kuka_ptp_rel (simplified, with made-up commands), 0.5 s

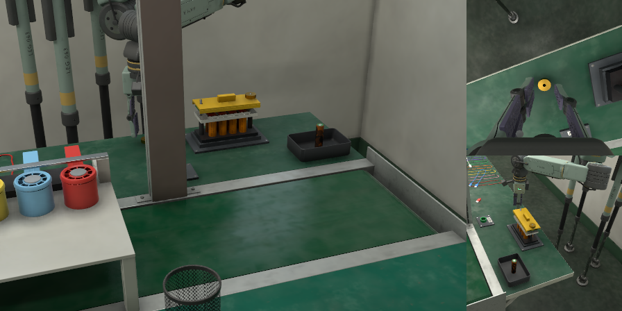R joints -34 109 88 123 73 81 -43, 575 -195 42, 0 0 -100, 71 70 0, 38. Torso joints 547. Camera 1673 -971 633, -64 63 -45, 70 72 1

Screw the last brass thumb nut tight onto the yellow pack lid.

PTP_REL {A1 0.44, A2 -1.11, A3 2.42, A4 0.58, A5 2.29, A6 -1.52, A7 -0.63}
